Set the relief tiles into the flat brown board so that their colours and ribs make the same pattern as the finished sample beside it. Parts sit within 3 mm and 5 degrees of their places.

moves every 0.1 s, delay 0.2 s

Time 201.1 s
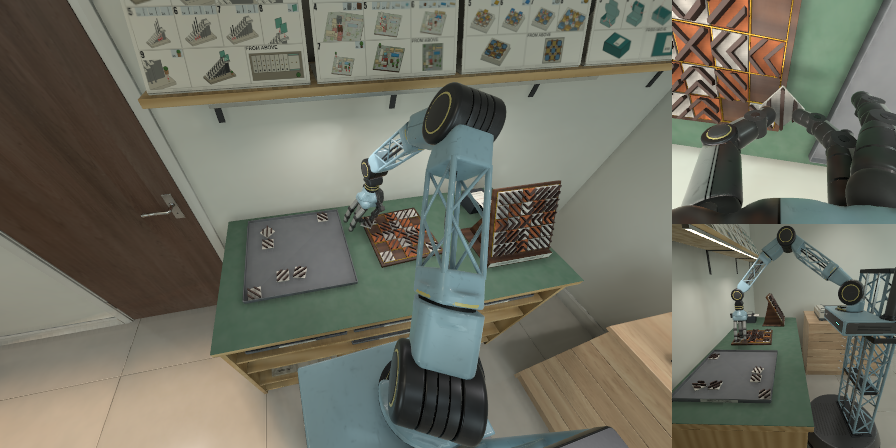C547 R536703455500600500409500459021t500477676i530596676m500521678r470596676e561553376 E486547

R526502522501475500500
R525502520501476500500
R522502519501479500500
R518503515500483500500
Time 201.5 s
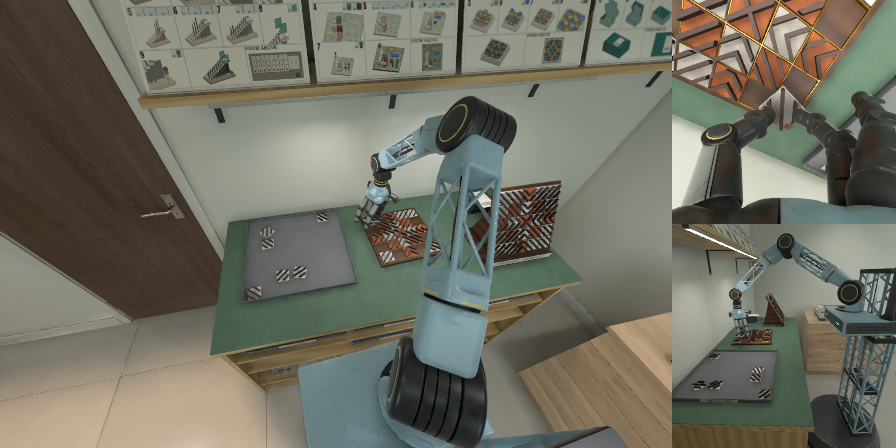C547 R546704464500600500429500430021t500477676i530596676m500521678r470596676e571560378 E486547

R514505512500487500500
R509507508500491500500
R505507505501495500500
R502507502
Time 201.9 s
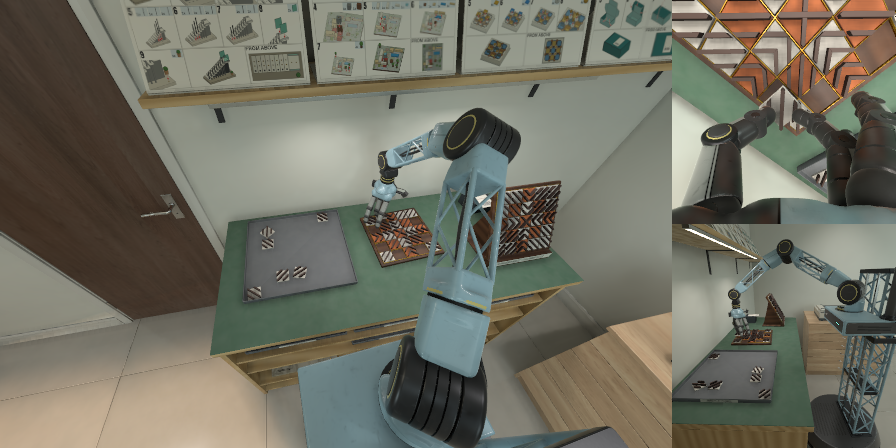C547 R553706470500600500447499415021t500477676i530596676m500521678r470596676e578567380 E486547

R501506501501499500500
R501504500
R501503500
hold
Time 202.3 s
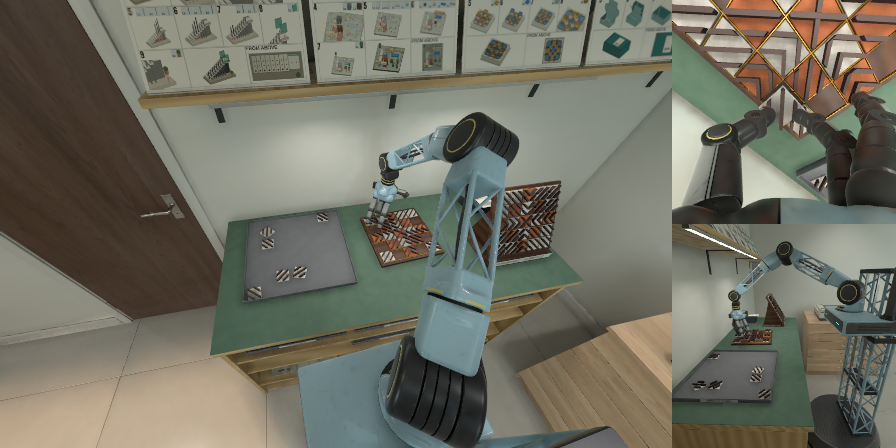C547 R554709471499600500450500413021t500477676i530596676m500521678r470596676e579570381 E486547

R499501500
hold
hold
hold
